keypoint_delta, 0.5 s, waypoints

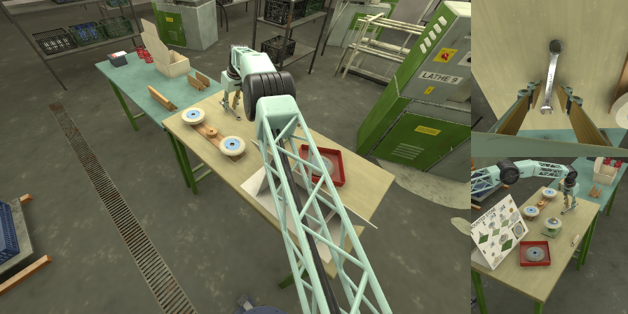R -31 697 973, -13 97 21, -86 0 -52, 45. Camera 725, 0 77 64, 100 0 0

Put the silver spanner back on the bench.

R501471499500501500500501500
